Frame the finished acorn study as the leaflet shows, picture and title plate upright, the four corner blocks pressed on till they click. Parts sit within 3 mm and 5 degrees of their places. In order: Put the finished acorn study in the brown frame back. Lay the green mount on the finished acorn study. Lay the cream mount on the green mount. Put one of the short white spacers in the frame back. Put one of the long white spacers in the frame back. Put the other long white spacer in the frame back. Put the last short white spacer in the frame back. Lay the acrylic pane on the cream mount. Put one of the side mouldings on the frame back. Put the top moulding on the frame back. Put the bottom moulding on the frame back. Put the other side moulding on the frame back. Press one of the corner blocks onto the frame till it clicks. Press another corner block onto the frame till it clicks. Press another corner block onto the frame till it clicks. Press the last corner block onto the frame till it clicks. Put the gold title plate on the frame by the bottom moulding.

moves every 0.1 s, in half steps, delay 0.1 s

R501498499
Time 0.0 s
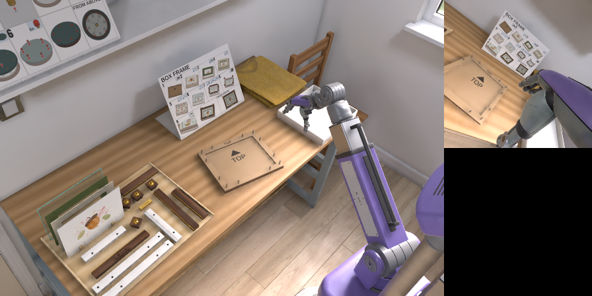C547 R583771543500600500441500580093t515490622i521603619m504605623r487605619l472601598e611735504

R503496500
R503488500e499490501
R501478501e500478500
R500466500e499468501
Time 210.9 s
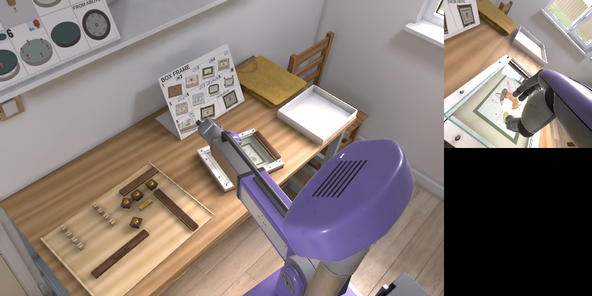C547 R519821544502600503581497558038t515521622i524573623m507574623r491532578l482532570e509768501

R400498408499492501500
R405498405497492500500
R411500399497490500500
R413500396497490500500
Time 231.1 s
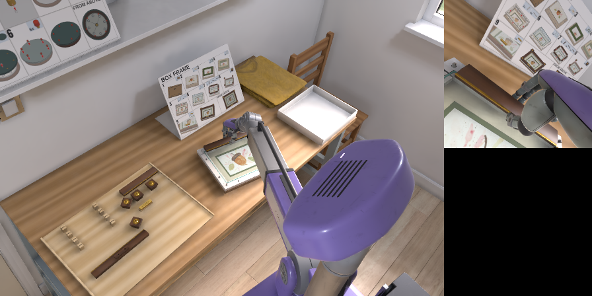C547 R523834576497600501448497585025t516525622i523566623m506566623r492528564l483531557e547780529

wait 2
Rt500507499i500497500m500497499r500500499
Rt500501500i500501500m500501500r500501500l501500500
R501498499t500499500r499500500l500500499
Rm500501500r500500499l499500500
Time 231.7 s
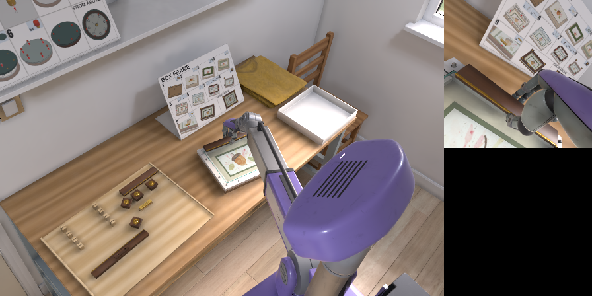C547 R523834576497600501448497585028t516524622i523567623m506567623r492529564l483531556e547780529

Rt500499500i500502500m500501500r500500499l500500501
Rt500499500i500501500m500501500l500500501
Rt500495500i500506500m500505500r500500501l501500501
Rt500494500i500507500m500506500r499501505l500500505
Ri500505500r499501505l500501509
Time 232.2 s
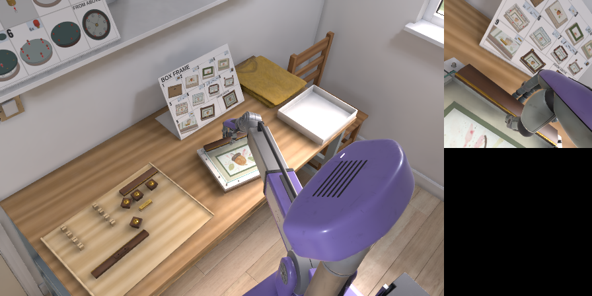C547 R523834576497600501448497585034t516521622i523571624m506570623r492529565l483531557e547780529

Rt499496500r499502510l500500506
Rl500500506
Rt499499500r500501506l500500505
Rr500501504l500502506
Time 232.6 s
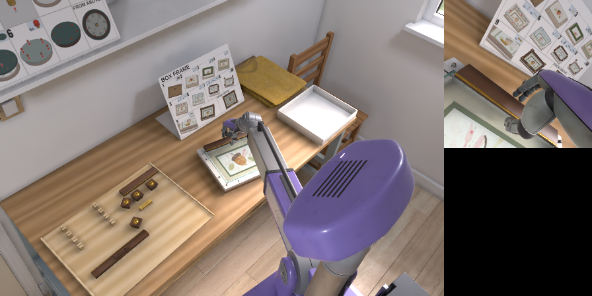C547 R523834576497600501448497585042t515517622i523574624m506574623r491530575l482531565e547780529

Rt500501500
Rl500501502
R500496497t500502500l500500502
R500486497
R501466499t500502500
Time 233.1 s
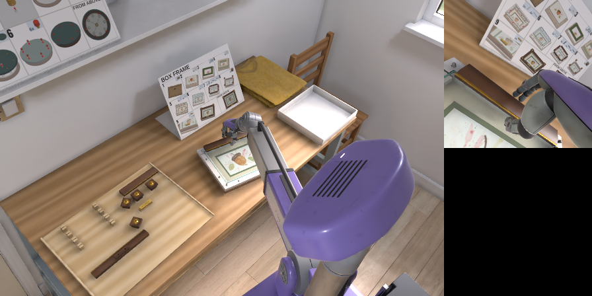C547 R523834576497600501448497585041t515518622i523574624m506574623r492531578l482532570e547780529

R488446492t500502500
R465432482500498500500t500503500
R433440464500496500500
R403464446500494500500
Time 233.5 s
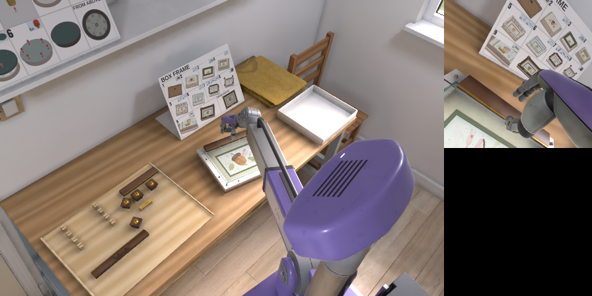C547 R520825574497600501448497585039t515520622i523574624m506574623r492531578l482532571e544772527

R386488433499494499500
R381496426499494499500
R385498422500494500500
R389498417500494500500
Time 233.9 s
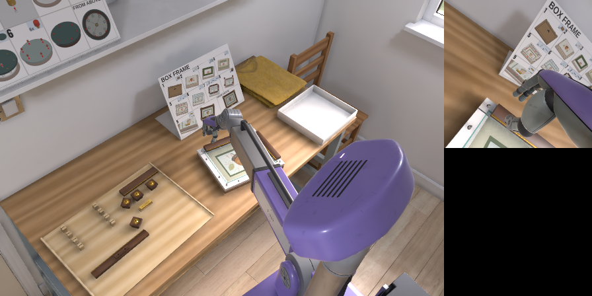C547 R499821562498600501444498583037t515522622i523574624m506574623r492531578l482532571e526768516

R393498413500494500500
R394498408500494500500
R400498405499494501500
R404498401497494500500
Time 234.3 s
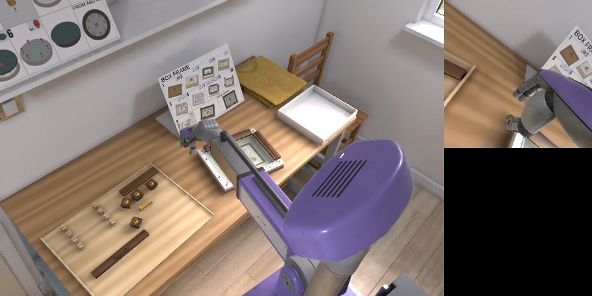C547 R476821544498600501441498581037t515522622i523574624m506574623r492531578l482532571e508768501

R409498395497492500500
R414498392
R417498389500494500500
R423498385500492500500
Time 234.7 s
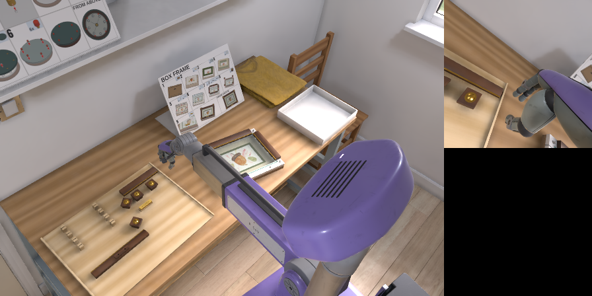C547 R458821523499600500438499578037t515522622i523574624m506574623r492531578l482532571e493767483

R428498382499492499500
R435498380497492500500
R439498376497494500500
R445498373497494500500
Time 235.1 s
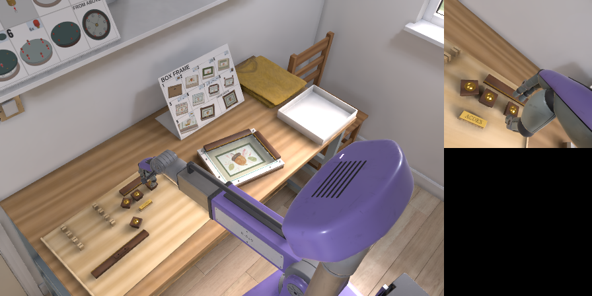C547 R442821499500600500434500575037t515522622i523574624m506574623r492531578l482532571e482767463

R452498371499492499500
R457498368499492499500
R464498369499492499500
R468498367497492500500
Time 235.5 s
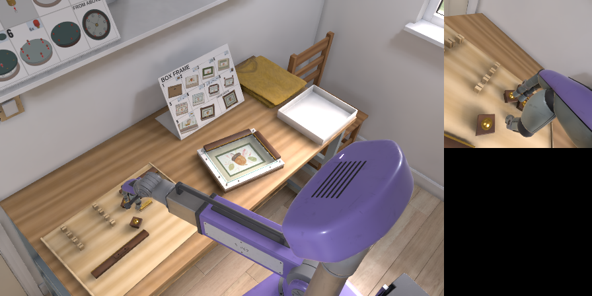C547 R432821472501600500431500572037t515522622i523574624m506574623r492531578l482532571e474766441

R477500367497492500500
R484504371497494500500
R491516393499494499500
R496538432
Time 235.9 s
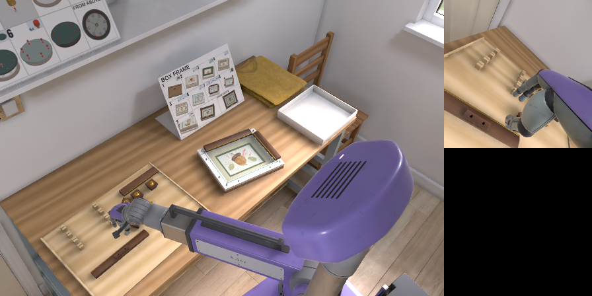C547 R427821445501600500427501569037t515522622i523574624m506574623r492531578l482532571e472766419

R500550467
R501548490
R501532499
R501516501
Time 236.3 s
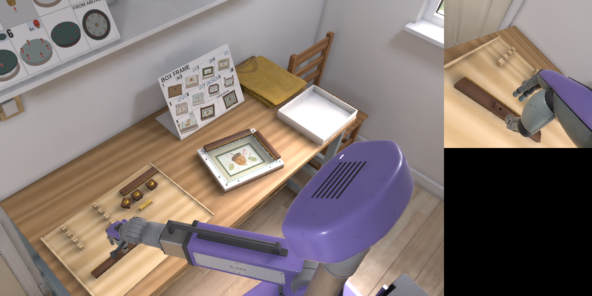C547 R426830436502600500426502567037t515522622i523574624m506574623r492531578l482532571e471773412

hold
hold
hold
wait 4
R503512503
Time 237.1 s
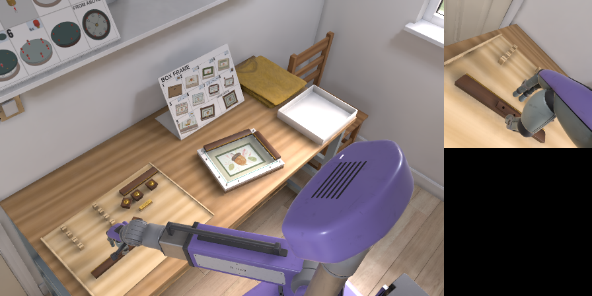C547 R426832436502600499426502567037t515522622i523574624m506574623r492531578l482532571e471775412

R503524503
R503530503
R503528500
R503526500
